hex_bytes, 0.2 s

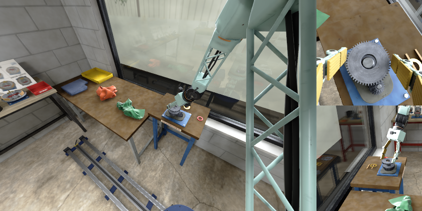R 144 641 664, -23 84 49, 91 0 42, 111. Camera 1595, 0 69 72, 100 0 0

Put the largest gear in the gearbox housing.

7E58038377F17FD8196F5
